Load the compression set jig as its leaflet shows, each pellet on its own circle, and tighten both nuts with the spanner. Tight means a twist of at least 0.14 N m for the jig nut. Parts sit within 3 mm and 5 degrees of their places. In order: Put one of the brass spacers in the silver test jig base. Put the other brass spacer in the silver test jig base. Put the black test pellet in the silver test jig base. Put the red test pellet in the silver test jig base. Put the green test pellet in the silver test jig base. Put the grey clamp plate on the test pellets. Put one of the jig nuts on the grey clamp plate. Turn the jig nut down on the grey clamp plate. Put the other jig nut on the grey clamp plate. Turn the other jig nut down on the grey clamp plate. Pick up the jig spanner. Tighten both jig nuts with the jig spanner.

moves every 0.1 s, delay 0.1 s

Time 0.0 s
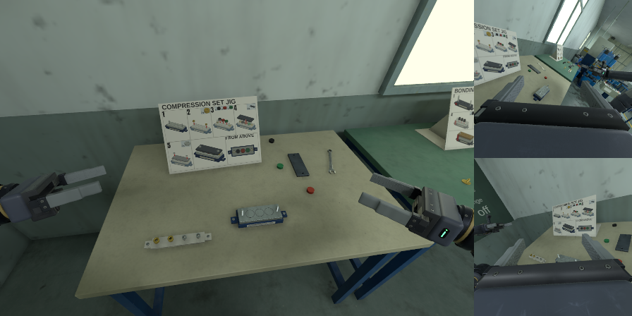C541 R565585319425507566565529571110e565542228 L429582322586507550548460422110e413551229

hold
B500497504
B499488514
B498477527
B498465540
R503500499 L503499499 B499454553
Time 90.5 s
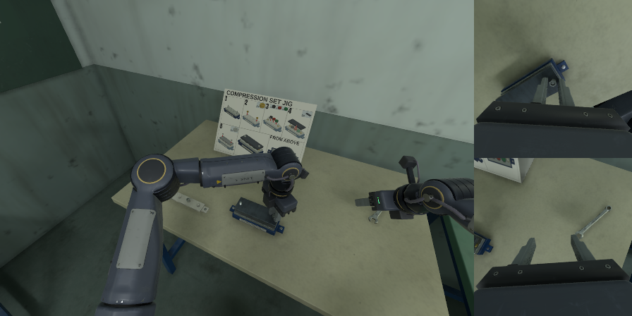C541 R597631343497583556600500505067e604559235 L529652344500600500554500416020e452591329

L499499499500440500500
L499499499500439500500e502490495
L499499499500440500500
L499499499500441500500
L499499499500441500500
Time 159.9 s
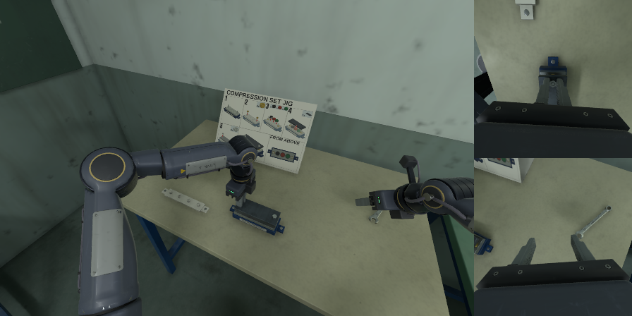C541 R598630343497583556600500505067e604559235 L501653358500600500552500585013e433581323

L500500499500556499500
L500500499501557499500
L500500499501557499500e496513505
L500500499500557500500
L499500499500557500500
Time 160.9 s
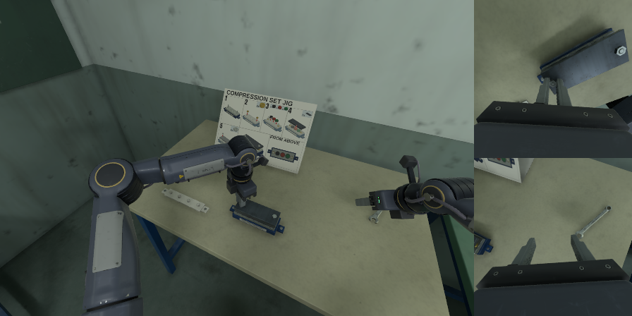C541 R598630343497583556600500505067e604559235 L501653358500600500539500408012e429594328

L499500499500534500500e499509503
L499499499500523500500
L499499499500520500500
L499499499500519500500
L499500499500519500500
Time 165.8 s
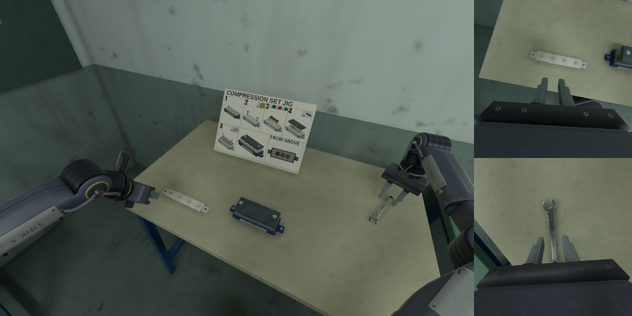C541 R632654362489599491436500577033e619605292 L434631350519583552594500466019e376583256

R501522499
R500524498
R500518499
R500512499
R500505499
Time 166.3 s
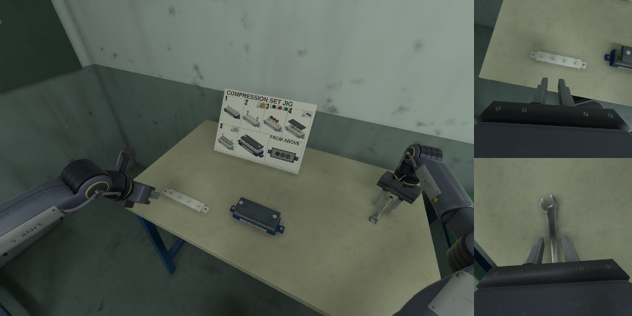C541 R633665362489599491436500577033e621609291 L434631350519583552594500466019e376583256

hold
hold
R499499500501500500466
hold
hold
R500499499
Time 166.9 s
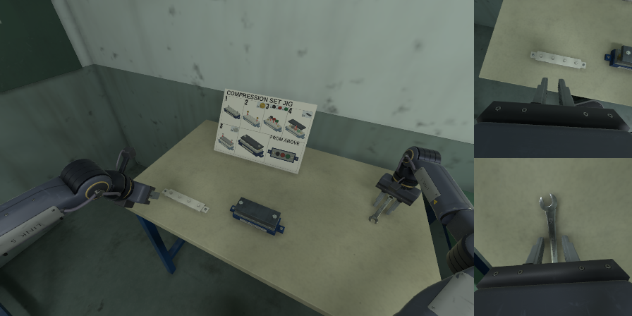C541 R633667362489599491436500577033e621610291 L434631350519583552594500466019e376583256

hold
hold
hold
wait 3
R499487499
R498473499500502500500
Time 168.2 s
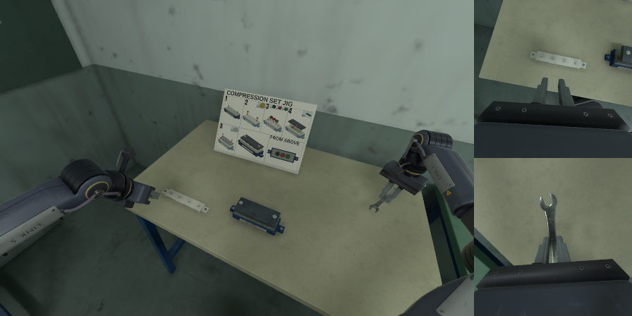C541 R625649360489599494449500586013e621600287 L434631350519583552594500466019e376583256

R445496483500518501500e505490482
R444499484500519501500
R445499484500520501500
R445499484500520501500
R445500484500520501500
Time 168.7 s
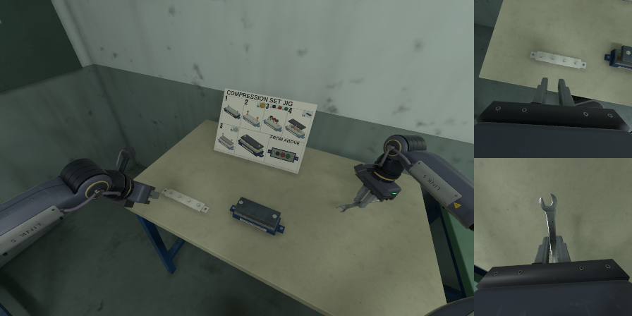C541 R597646352487599497480500598013e623592277 L434631350519584552594500466019e376582256

R444500484500519501500
R444499484500519501500e492486502
R445499484500518501500
R446500484500516501500
R454503486500513500500
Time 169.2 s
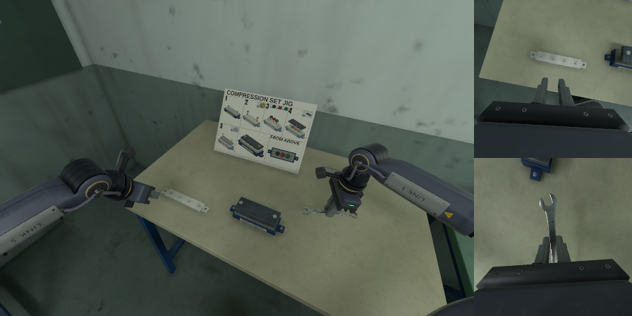C541 R568646343487599502515500599013e619584277 L434631350519584552594500466019e376582256

R464505489500510500500
R478507493500506501500
R491507497
R498505499
hold
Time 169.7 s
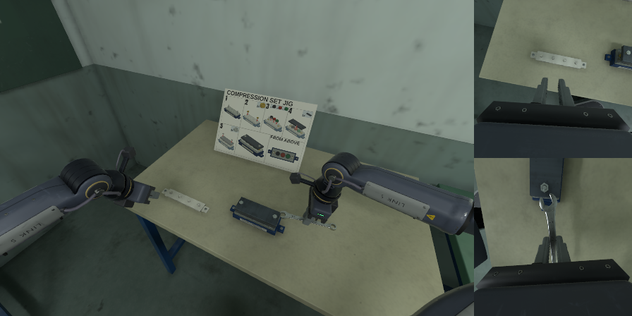C541 R553649339487599504530500595013e614580281 L434631350519583552594500466019e376582256

hold
hold
R500500499501501500500
R499502498500502499500
R497503497500502499500
R496504498500502500500
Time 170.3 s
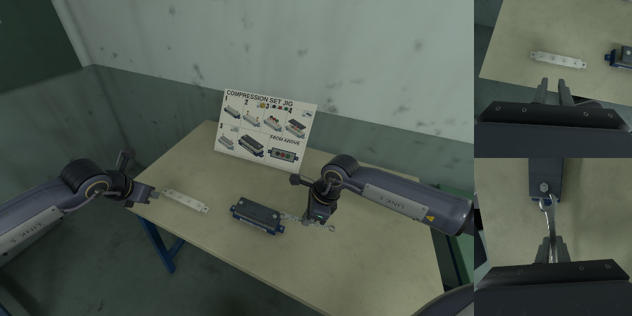C541 R552650339487599504531500595013e614580281 L434631350519583552594500466019e376583256

R497504498500503500500
R497503498
R496501499
R495499500
R496499499500502500500
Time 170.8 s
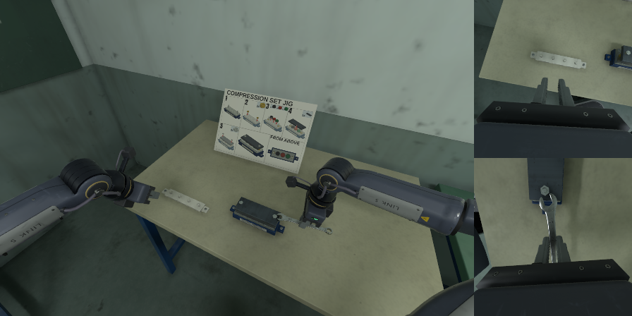C541 R550652338488599504534500594013e613580282 L434631350519583552594500466019e376582256

R495499496501504500500
R497499494500505500500
R496499494500506501500
R496499493500507501500
R496499493500507500500e500498498
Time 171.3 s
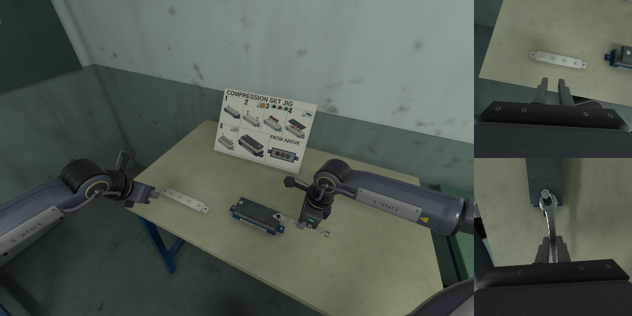C541 R549652337488599506542500591013e612578282 L434631350519583552594500466019e376582256

R497499493500507500500e500498498
R497499494499507501500
R497499494499507501500
R497499494500507500500
R497499495500506500500
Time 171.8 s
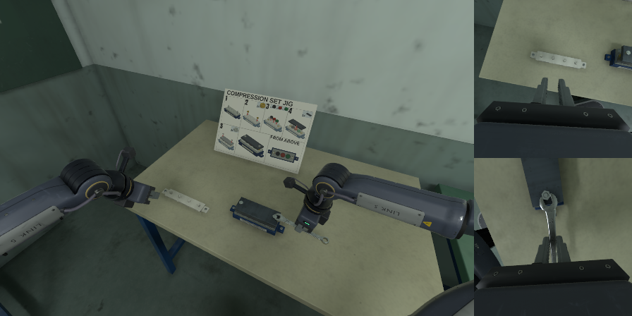C541 R547652334489599507554500584013e612576280 L434631350519583552594500466019e376583256

R496499497
R496499499
R495499501
R493499502
hold
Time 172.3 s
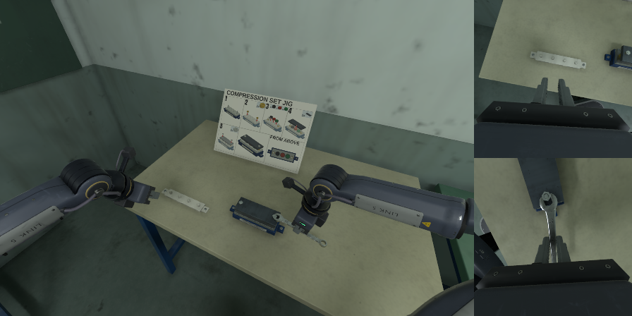C541 R545652334490599508559500581013e610574281 L434631350519583552594500466019e376583256

hold
R500499499
hold
R500499499500501500500
R499499497500504500500
R497499496500507500500
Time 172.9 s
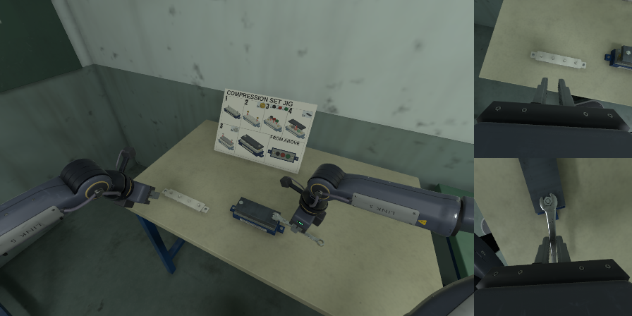C541 R544652334489599508560500580013e610575282 L434631350519583552594500466019e376583256

R497499495500508500500
R496500495500508500500
R496500495500509501500
R496499495500509501500
R496499495500509500500
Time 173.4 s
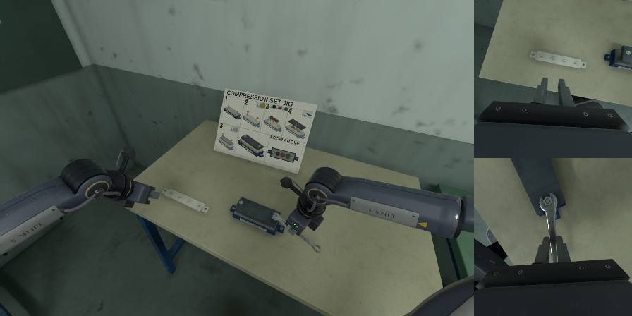C541 R542652332491599509572500570013e608572281 L434631350519583552594500466019e376583256

R496499495500509500500
R496499495500509500500
R495499495500509501500
R495499496500509501500
R495499496500508500500
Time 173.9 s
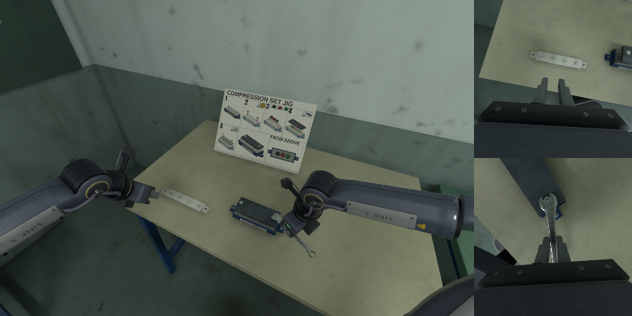C541 R540652330493599511583500557013e605568281 L434631350519583552594500466019e376582256

R495499496500508500500
R495499496500509501500
R495499496500509501500
R495499496500509501500
R495499497500509500500
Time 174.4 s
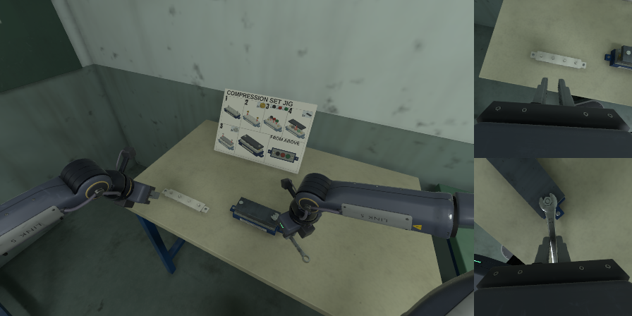C541 R538653328495599512591500542013e602566281 L434631350519583552594500466019e376582256

R495499497500509500500
R494499497500509500500
R494499497500509501500e496499504
R494499497500508501500e497500504
R494499497500508500500e496498503
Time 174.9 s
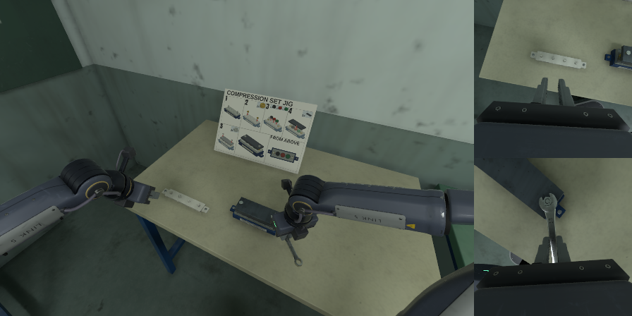C541 R535653327497599512596500527013e599564282 L434631350519583552594500466019e376583256

R494499498500509500500e494498503
R494499498500509500500e494498504
R494499498500508501500e495498504
R495499498501508501500e495498503
R495499498501507501500
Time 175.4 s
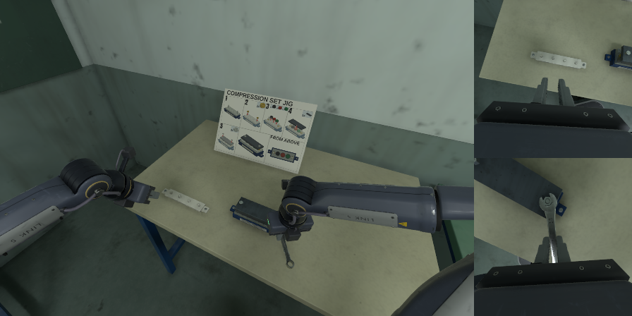C541 R532653327499599513599500511013e596563284 L434631350519583552594500466019e376583256

R495499499500507500500
R495499499500507500500
R495499499500506500500
R496499499500506501500
R495499499500506501500
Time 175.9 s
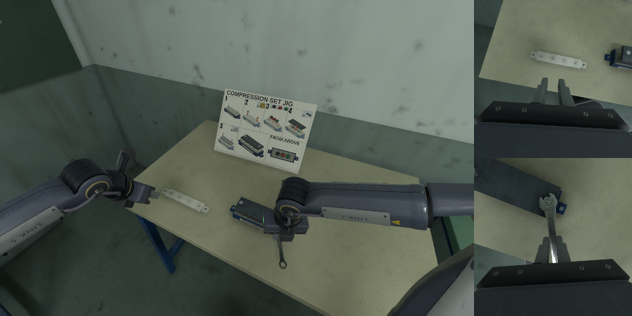C541 R530653326501599513600499498013e593562286 L434631350519583552594500466019e376583256

R495499499500507500500
R495499499500507500500
R495499499500506501500
R495499500500506501500
R495499500500507501500
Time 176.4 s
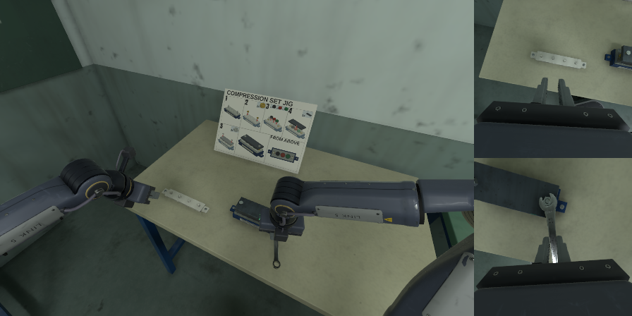C541 R528652326502599513599499487013e591561288 L434631350519583552594500466019e376583256

R495499500500507501500
R495499500500506500500
R495499500500506500500
R495499500500507501500
R495499500501507501500
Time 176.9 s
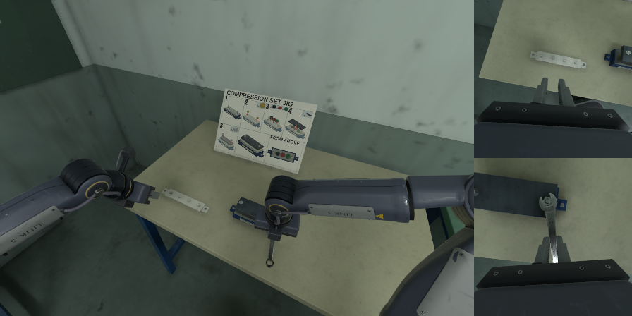C541 R526652327504599512597499474013e588561290 L434631350519583552594500466019e376583256

R495499500501507501500
R495499501500507501500
R495499501500507501500
R495499501500507501500
R495499501500507501500
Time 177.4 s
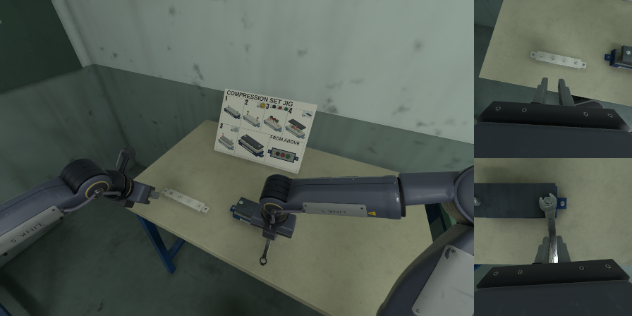C541 R524652328505599512593500462013e585561292 L434631350519583552594500466019e376583256

R495499501500507500500
R495499501500507500500
R495499501501507501500
R495499502501507501500
R495499502500507501500
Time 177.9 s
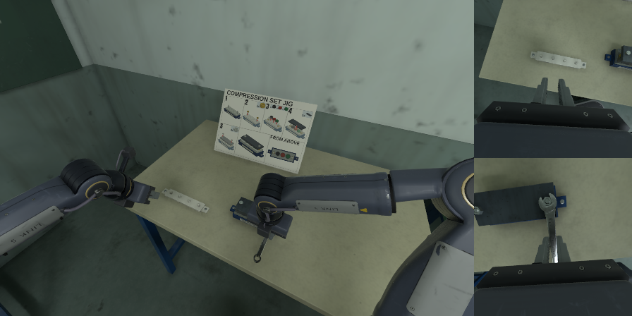C541 R522652328507599511588499453013e583561293 L434631350519583552594500466019e376583256

R495499502500507501500
R495499502500507501500
R495499502501507501500
R495499502501507501500
R495499503500507501500e497504506
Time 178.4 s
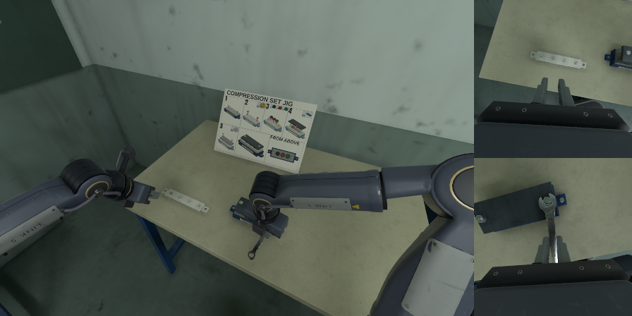C541 R520652329508599511581499441013e580561295 L434631350519583552594500466019e376583256

R495499503500507501500e497504506
R495499503501507501500e497502505
R495499503501508501500
R495499504501509501500
R494499504501509501500
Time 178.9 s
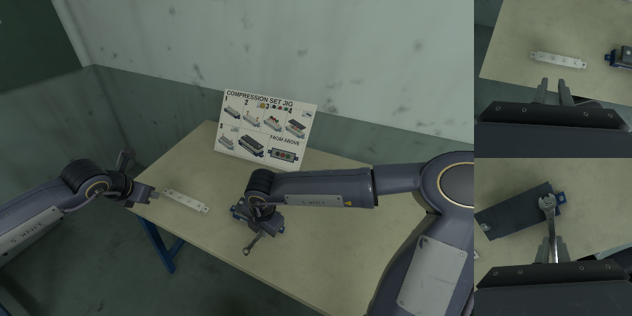C541 R518653331510599509573499431013e578562298 L434631350519583552594500466019e376583256

R494499505501509501500
R494499505501510501500
R500499499500499500500
R502499497
hold
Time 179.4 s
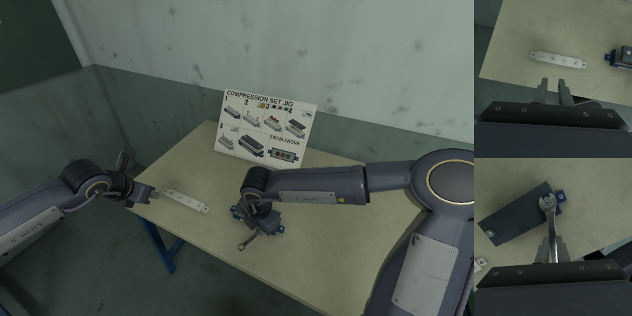C541 R517653332511599508567499426013e576562299 L434631350519583552594500466019e376583256

hold
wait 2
R502499498500498500500
R503499497500496500500
R501499494500496500500
R498500491
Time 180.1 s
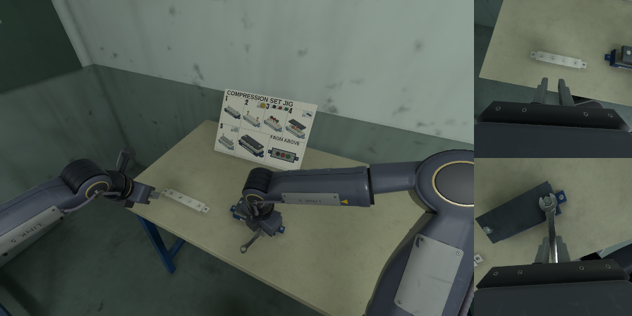C541 R518652331510599509571499429013e577562298 L434631350519583552594500466019e376583256

R495500489
R495498489
R495492490500497500500
R496486491500491500500
R499484497500482500500
